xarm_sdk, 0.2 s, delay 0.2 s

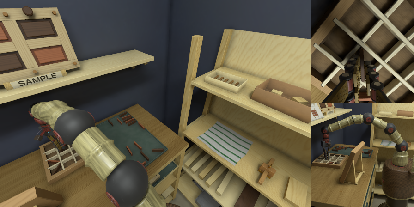R 775 -97 56, -1 0 -100, -91 -41 1, 7. Base. Camera 22 113 771, 38 -71 -59, -88 -48 1
arm.set_servo_cartesian([775.2, -97.0, 56.1, 179.4, 0.2, -65.8])
arm.set_gripper_position(46)
base.move(0.0, 0.0, 0.0)

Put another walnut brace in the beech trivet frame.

arm.set_servo_cartesian([775.4, -97.4, 48.4, 179.5, 0.2, -65.8])
arm.set_gripper_position(2)
base.move(0.1, -0.1, 0.0)
